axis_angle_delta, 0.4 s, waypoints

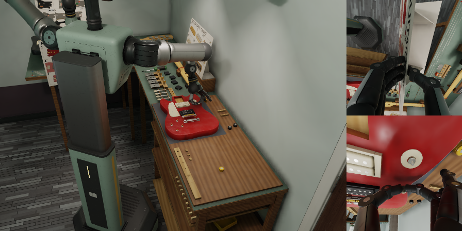R 501 -393 66, -20 -34 -92, 86 -52 0, 3, tips 0 -12 129, 23 83 143, 0 8 130, -23 87 141. L 435 414 401, 5 5 -100, 72 69 8, 0, tips 0 9 144, 23 -6 146, 0 -6 146, -23 -6 146. Base. Camera -1059 -747 1122, 77 26 -59, 33 -94 2

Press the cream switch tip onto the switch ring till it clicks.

right position: -0.1 -0.1 -0.4; rotation: -0.89 0.46 0.00 10.4; gripper: 0.1; thumb: 0.0 0.4 -0.2; index: 0.0 -0.4 0.2; middle: 0.0 -0.6 -0.4; ring: 0.0 -0.5 0.3
left position: -0.1 0.1 0.1; rotation: 0.09 -1.00 -0.03 0.1; thumb: 0.0 -2.2 -1.3; index: 0.0 1.5 -0.8; middle: 0.0 1.3 -0.7; ring: 0.0 1.3 -0.6
base: 0.0 0.0 0.0
